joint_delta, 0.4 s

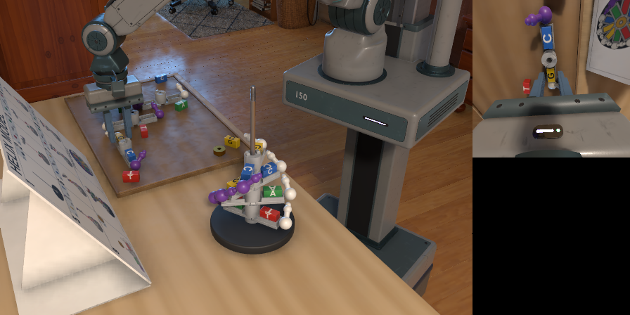R joints 3 54 -40 90 42 52 -126, 560 -270 41, 0 1 -100, 93 -37 0, 26. Torso joints 490. Camera 1116 574 598, -63 -57 -54, -67 75 -1

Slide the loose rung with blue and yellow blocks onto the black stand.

R608472576474556594419504
